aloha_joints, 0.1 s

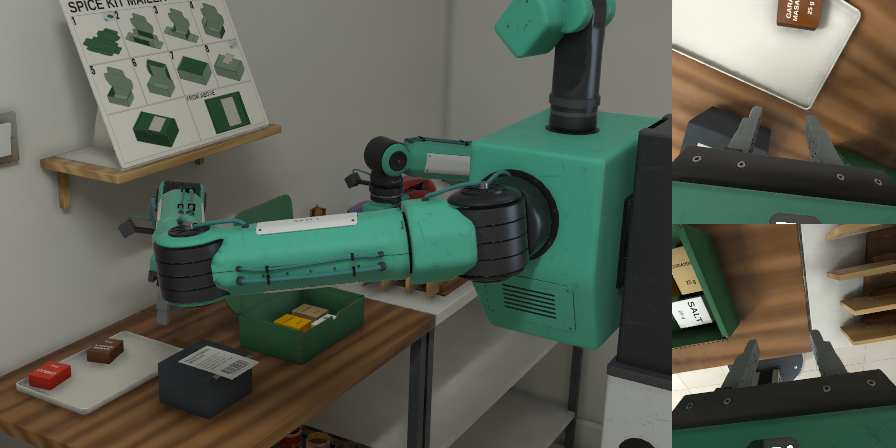R joints 63 49 -65 117 75 -101 63, 505 -225 942, 0 -1 -100, 0 -100 1, 60. L joints 82 37 -88 86 77 -83 65, 687 217 933, 13 3 -99, 26 -96 1, 51. Torso joints 647. Base. Camera -468 1474 1652, 51 -80 -31, -84 -54 1
[1.434, 0.651, -1.530, 1.507, 1.340, -1.455, 1.133, 0.46, 1.093, 0.853, -1.139, 2.047, 1.318, -1.768, 1.103, 0.54, 0.647, 0.000, 0.000, 0.000]

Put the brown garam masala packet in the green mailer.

[1.420, 0.574, -1.531, 1.288, 1.342, -1.407, 1.030, 0.46, 1.091, 0.854, -1.140, 2.048, 1.316, -1.767, 1.103, 0.54, 0.648, 0.000, 0.000, 0.000]
